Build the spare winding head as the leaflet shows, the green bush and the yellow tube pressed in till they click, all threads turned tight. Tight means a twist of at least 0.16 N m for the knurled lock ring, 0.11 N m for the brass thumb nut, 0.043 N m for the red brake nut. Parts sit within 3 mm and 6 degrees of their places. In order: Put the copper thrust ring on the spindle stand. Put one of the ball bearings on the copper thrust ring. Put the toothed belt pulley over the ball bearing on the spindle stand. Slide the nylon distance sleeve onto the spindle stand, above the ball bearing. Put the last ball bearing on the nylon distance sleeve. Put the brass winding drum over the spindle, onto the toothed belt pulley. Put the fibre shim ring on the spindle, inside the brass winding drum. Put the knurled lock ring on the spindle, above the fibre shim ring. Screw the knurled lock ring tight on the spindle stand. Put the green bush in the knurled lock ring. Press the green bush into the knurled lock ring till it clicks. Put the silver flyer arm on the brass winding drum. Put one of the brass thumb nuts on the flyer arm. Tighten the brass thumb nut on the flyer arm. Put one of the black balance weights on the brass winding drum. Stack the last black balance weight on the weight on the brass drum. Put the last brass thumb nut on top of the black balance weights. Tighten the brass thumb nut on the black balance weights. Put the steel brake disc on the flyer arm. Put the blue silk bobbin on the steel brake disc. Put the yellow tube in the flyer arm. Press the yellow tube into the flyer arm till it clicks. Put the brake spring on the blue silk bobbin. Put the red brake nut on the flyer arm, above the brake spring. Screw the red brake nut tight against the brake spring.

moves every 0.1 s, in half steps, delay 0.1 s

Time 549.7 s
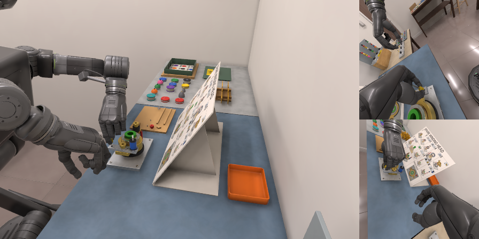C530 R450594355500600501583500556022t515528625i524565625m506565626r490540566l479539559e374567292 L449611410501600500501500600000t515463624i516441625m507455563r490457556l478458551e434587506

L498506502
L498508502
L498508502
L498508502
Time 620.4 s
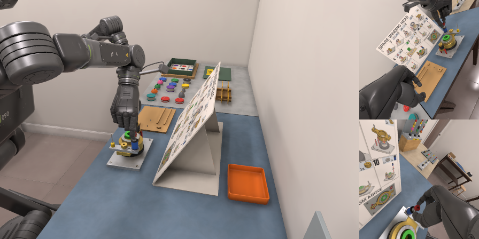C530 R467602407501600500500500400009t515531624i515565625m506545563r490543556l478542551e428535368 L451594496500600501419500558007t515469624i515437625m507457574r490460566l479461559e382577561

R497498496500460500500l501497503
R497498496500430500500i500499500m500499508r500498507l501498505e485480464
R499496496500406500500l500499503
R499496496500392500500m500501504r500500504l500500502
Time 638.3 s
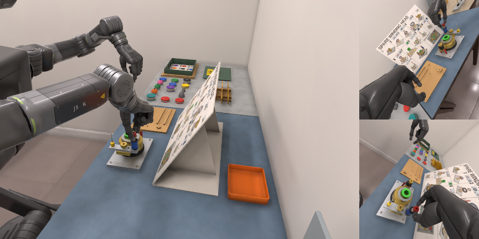C530 R468602407500600499526501596009t515529624i515564626m507543574r490540566l478539560e418555321 L451594496500600501419500558007t515469624i515437625m507457574r490460566l479461559e382577561

R498498500502390500500
R496498501502386500500e553518588
R496500501500384498500
R496498499500384498500
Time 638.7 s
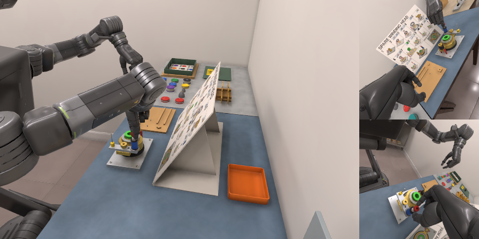C530 R468602407499600501453499588009t515529624i515564626m507543574r490540566l478539560e428562334 L451594496500600501419500558007t515469624i515437625m507457574r490460566l479461559e382577561

R496498499498392498500t500502500i500498500e533498604
R497498496498408498500
R499498496498434498500e509480561
R499498496498466498500
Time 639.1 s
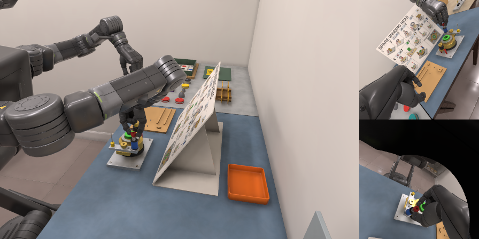C530 R467602407500600501405500532007t515531624i515563626m507543574r490540566l478539560e435562353 L451594496500600501419500558007t515469624i515437625m507457574r490460566l479461559e382577561

R499496496498490498500
hold
hold
hold
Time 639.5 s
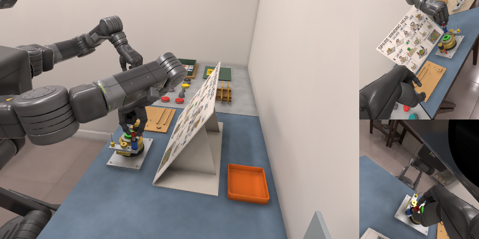C530 R467602407500600500401500517006t515531624i515562626m507543574r490540566l478539560e436560357 L451594496500600501419500558007t515469624i515437625m507457574r490460566l479461559e382577561

hold
hold
R498500500
hold
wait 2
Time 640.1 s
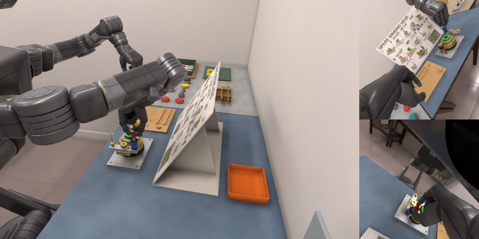C530 R467602407500600500402500517006t515531624i515562626m507543574r490540566l478539560e436561357 L451594496500600501419500558007t515469624i515437625m507457574r490460566l479461559e382577561

R497498496t500504500i501494500
Rt500505500
Rt500505500i500498500
R498498498500504500500t501503499i501494498
R498498498500520500500t501507497i502490496m500500498r500500498l501501498
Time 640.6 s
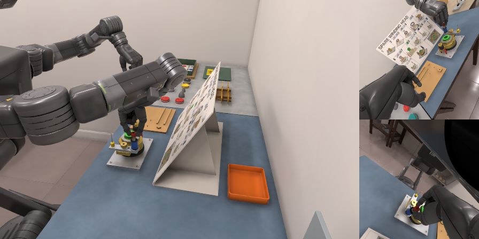C530 R467602407500600500402500517004t515533625i516560627m507543574r490540566l478539560e436561357 L451594496500600501419500558007t515469624i515437625m507457574r490460566l479461559e382577561

R497498496500538500500t501511496i502486495m500500497r500500497
R497498496502558500500m500500497r500500497l501500497e489498449
R499498496502572500500m500500497r500500497l500500497
R500496498500578500500m500500497r500500497
